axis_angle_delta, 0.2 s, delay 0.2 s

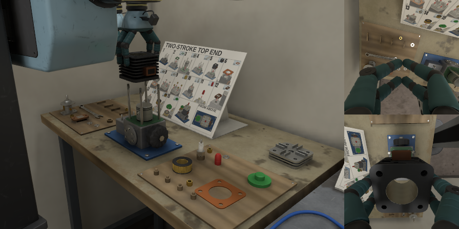R 376 67 258, 0 0 -100, -98 21 0, 85, tips 19 -50 131, 19 51 131, -19 52 131, -19 -50 131. L 497 294 244, 0 0 -100, 0 -100 0, 0, tips 18 9 130, 19 -6 128, -19 -7 128, -19 8 128. Base. Camera -278 -561 412, 74 57 -34, 61 -79 0

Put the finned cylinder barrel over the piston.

right position: -0.6 -2.0 -0.3; rotation: -0.82 -0.58 -0.02 0.5; gripper: 7.1; thumb: 0.0 3.0 -0.2; index: 0.0 -4.3 -0.5; middle: 0.0 -4.4 -0.6; ring: 0.0 4.3 -0.6
left position: -0.1 0.0 0.0; rotation: 0.54 -0.84 0.08 0.2; thumb: 0.0 -0.7 -0.3; index: 0.0 1.1 -0.5; middle: 0.0 1.1 -0.5; ring: 0.0 -1.1 -0.5
base: 0.0 0.0 0.0
